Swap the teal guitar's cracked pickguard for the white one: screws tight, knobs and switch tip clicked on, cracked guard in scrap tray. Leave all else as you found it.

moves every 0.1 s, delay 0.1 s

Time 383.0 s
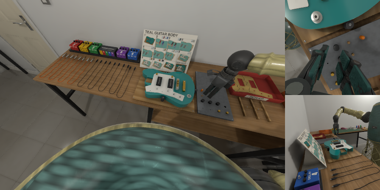C554 R608627347498600500577501564029e679531259 E507555

R532501476499471499500e517551452
R529505478499474499500e513555458
R525512481499477498500e509559467
R522516483499478499500e504564470
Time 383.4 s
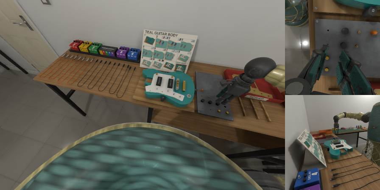C554 R622629337499600500544500590029e686555238 E507555

R518522486499482499500e500555475
R514528489500487499500e499537481
R509530493500493499500
R505532496499496499500
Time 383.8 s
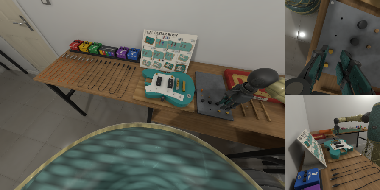C554 R629638332499600500521500598029e687579227 E507555

R502520498
R500507500
hold
hold
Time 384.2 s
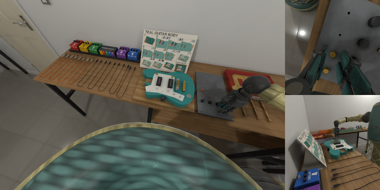C554 R630646331499600499519501598029e687581225 E507555

hold
hold
R498505500500500500493
R497510501
R498511501
